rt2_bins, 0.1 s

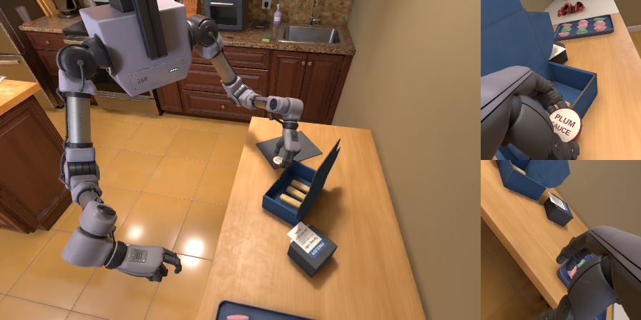R 558 -315 140, 18 9 -98, 52 83 18, 70, tips 15 4 124, 24 89 125, 5 89 125, -11 40 66, -27 38 59. L 463 270 130, -13 -32 -94, -92 38 0, 44, tips 15 -17 124, 23 -76 125, 5 -75 125, -12 -42 56, -28 -39 51. Base. Camera 910 -321 858, -54 46 -71, 65 76 0

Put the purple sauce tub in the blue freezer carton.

0 137 142 137 135 125 124 69 128 128 128 128 128 128 128 128 128 128 128 128 128 128 128 142 116 130 128 127 141 178 128 128 128 128 128 128 128 128 128 128 128 128 128 128 128 128 128 128
